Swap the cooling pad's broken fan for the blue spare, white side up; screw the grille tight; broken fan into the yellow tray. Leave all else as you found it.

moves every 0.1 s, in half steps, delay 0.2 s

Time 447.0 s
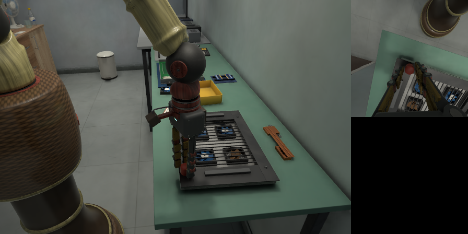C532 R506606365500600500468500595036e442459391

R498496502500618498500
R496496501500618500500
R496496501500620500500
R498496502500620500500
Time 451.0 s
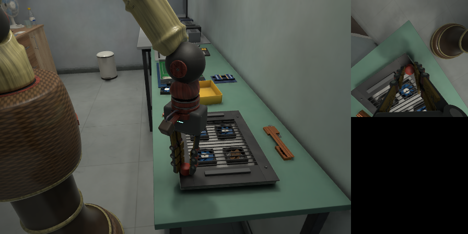C532 R506606365500600500408500539027e441459392

R498496502500380500500
R498496502500380500500
R498496502500388500500
R498496502500420500500
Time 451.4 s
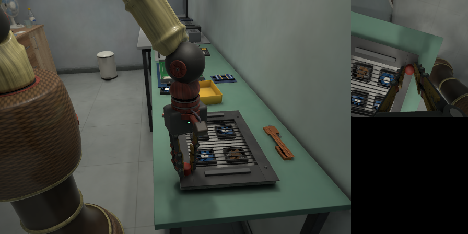C532 R506606365500600500412500452027e441459392

R498494500500456500500
R498490500500480500500
R498486500
hold
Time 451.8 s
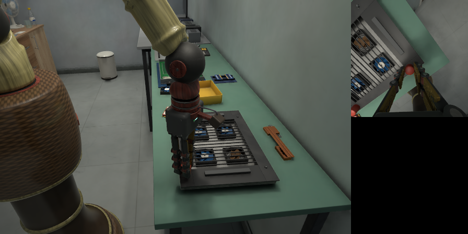C532 R506606365500600500448500415027e441459391

hold
hold
hold
R496498500
R496502500500500500510
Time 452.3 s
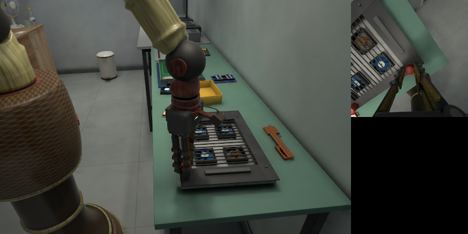C532 R506605365500600500449500414027e441458392

R496500501500500500509
hold
Re521498495
hold
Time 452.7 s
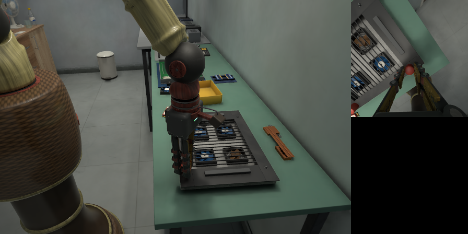C532 R506606365500600501449501414027e441459391

hold
R498498500500508500500
R498496500500550500500
R498496502500596500500
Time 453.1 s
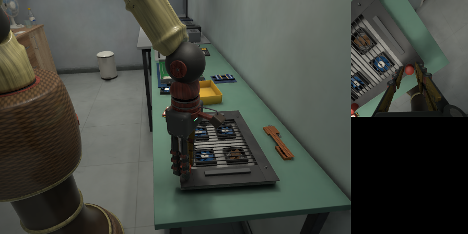C532 R506606365500600500448500415036e442458391

R498496502500616500500
R496496501500618500500
R496496500500620500500
R498496500500620500500
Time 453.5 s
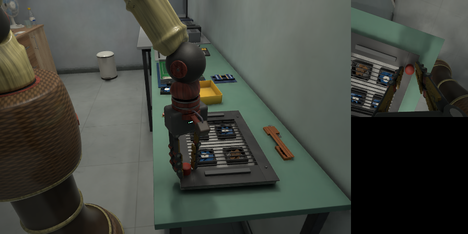C532 R506606365500600500405500468036e442458391

R498496500498618500500
R498496502498618500500
R498496502500620498500
R498496500500620498500
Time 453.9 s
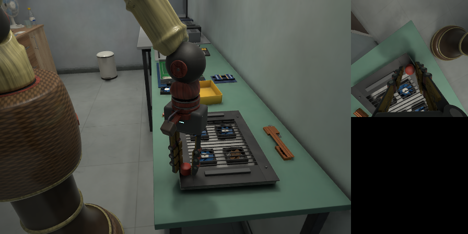C532 R506606365500600500416500554036e442458391

R496496500500618500500
R496496501500618500500
R498498502500620500500
R498496502500620500500
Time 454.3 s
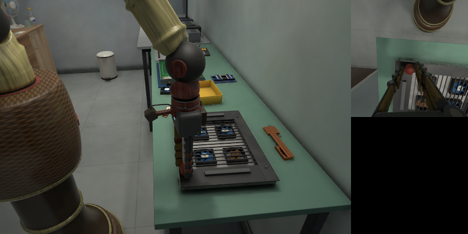C532 R506606365500600500490500600036e442458391

R498496500500618498500
R496496500500618498500
R496496501500620500500
R498496502500620500500
